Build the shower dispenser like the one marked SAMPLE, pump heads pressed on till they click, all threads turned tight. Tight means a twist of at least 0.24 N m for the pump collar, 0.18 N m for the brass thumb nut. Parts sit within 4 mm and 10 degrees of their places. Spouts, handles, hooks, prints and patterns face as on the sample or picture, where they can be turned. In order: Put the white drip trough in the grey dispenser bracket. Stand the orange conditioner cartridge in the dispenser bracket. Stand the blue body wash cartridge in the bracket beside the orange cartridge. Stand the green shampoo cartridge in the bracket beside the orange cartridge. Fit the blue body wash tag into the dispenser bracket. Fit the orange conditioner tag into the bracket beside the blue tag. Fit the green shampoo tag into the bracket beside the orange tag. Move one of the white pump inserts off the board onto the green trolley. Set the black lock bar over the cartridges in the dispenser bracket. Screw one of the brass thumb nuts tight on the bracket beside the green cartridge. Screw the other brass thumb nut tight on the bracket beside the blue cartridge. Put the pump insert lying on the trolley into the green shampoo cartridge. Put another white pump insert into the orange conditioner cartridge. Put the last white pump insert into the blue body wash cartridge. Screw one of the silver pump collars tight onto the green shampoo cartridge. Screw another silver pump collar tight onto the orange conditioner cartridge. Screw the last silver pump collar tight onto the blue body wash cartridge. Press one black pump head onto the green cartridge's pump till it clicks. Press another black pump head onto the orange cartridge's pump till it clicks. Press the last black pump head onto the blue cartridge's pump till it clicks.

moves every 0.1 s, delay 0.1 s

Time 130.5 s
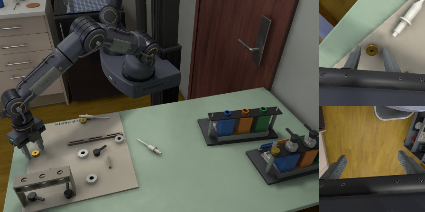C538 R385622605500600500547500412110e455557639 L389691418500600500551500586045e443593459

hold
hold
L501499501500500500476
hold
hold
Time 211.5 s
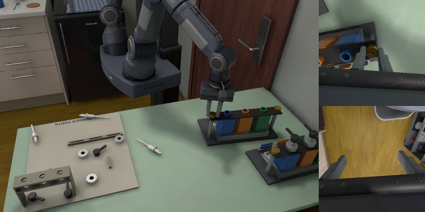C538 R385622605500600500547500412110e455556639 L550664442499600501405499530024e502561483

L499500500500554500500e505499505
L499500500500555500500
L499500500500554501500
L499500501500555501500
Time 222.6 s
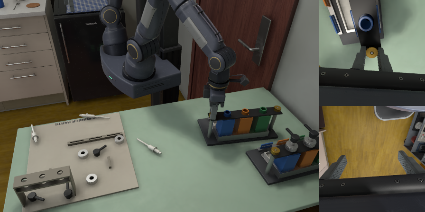C538 R385622605500600500547500412110e455556639 L550665442500600500489500401024e506560487

hold
hold
hold
L500500501500501500500
hold
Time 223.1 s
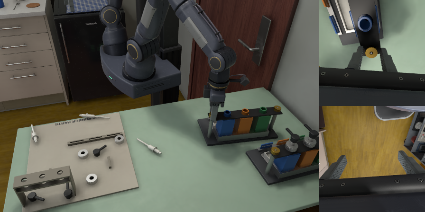C538 R385622605500600500547500412110e455556639 L551665442500600500488500401036e506560487

L498496500
L496487499
L490482495501501501500
L479487488504505505500
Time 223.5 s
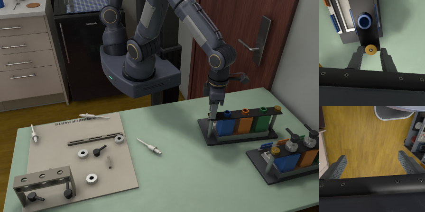C538 R385622605500600500547500412110e455556639 L549661441499600500487500401036e505559489

L470496483507509508496
L467506482509511511500
L469512484509511512500
L471515485508511513500
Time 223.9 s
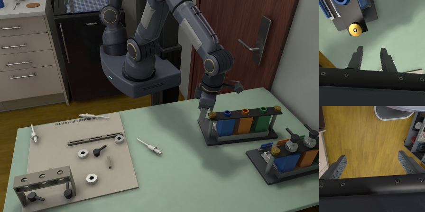C538 R385622605500600500547500412110e455556639 L536662434486598513472509404032e508563482

L472516486507512513500
L473518486507511514500
L472518486507511514500
L473518486506510514500
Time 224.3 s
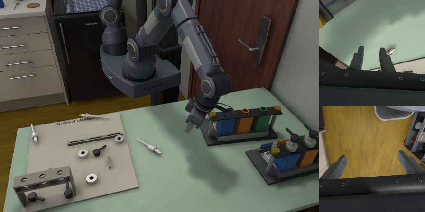C538 R385622605500600500547500412110e455556639 L524669427470591527455512412032e515573471

L473518487506510515500
L473519487506510516500e516536475
L474519487505510516500
L476519488504509515500
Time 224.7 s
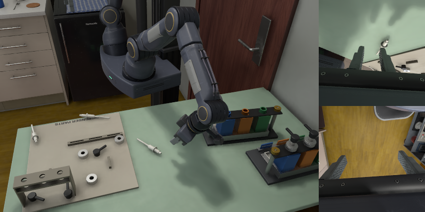C538 R385621605500600500547500412110e455556639 L513677422456580541440507420032e520588461

L477519489503508514500
L481519490502506510500
L487515493501503506500
L494507497
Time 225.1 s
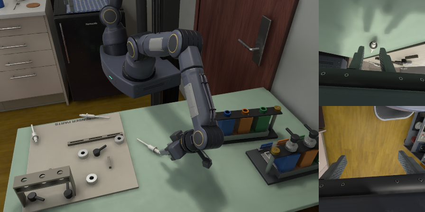C538 R385622605500600500547500412110e455556639 L506685417449572547433501426032e522599455

hold
L500499501
hold
L498501503
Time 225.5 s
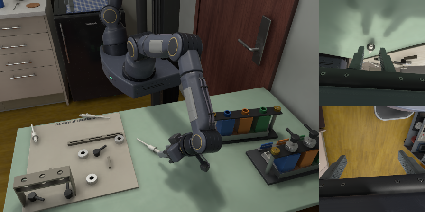C538 R385622605500600500547500412110e455556639 L505686417448571548433500426032e522602453

L494504507
L490508511
L488512513
L489512512
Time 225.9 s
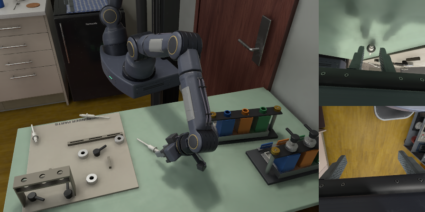C538 R385622605500600500547500412110e455556639 L502689421448571548433500426032e521600454

L491510510
L494507507
L497503503
hold
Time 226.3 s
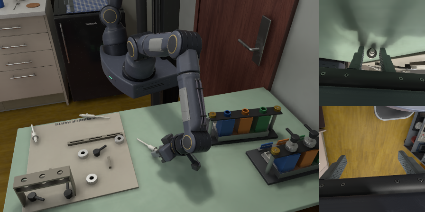C538 R385622605500600500547500412110e455556639 L499693423448571547433500426032e521600454

L500499501500499500477
hold
hold
hold
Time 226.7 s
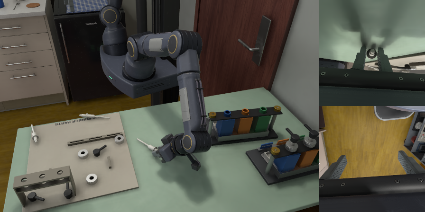C538 R385622605500600500547500412110e455556639 L499693423448571547433500425011e521600454

L499499501500500500497
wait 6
L499499501
hold
hold
hold
L500492501
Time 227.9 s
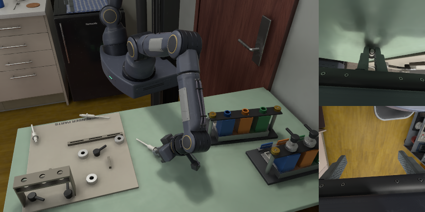C538 R385622605500600500547500412110e455556639 L499693423448571547433500425010e521600454

L502483502
L509475504500500498500
L517470506499499495500
L525465508497498489500
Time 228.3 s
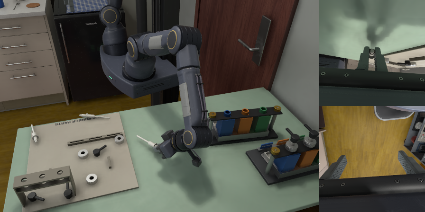C538 R385622605500600500547500412110e455556639 L500687424448571547433501425010e521596456

L529462508496497484500
L530461508496496482500
L530462509496496482500
L532463509495496482500
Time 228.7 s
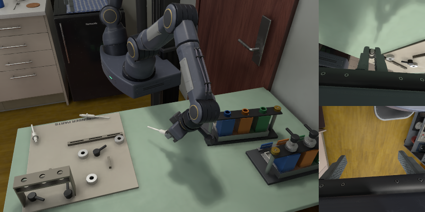C538 R385622605500600500547500412110e455556639 L513670427464584540439512422010e515576468

L533464509494495482500
L534466510494495483500
L538466511494495482500
L539469512494495483500
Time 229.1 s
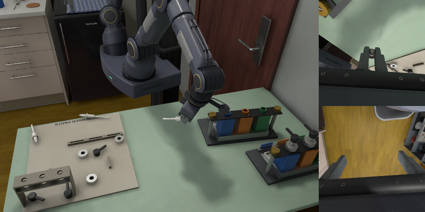C538 R385622605500600500547500412110e455556639 L526657430482593532447518417010e510567477

L540471513494495483500
L541473514493495483500
L542474514492495483500
L544476514492495483500
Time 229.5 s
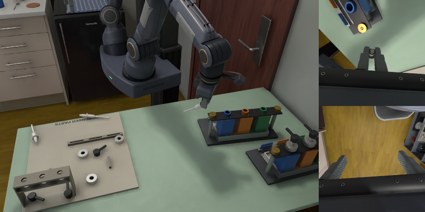C538 R385622605500600500547500412110e455556639 L545644436507598520461522411010e503558488

L545478515492495484500
L546480515491495484500
L546481515491495484500
L547481515491495483500
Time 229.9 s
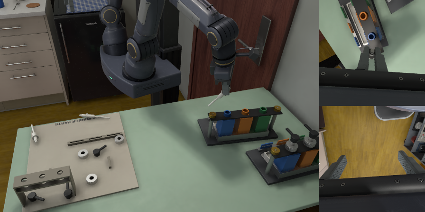C538 R385622605500600500547500412110e455556639 L564635442529595510472518406010e499555494

L547483515490495483500
L548486514489495484500
L549491513489495485500
L548500509490496485500
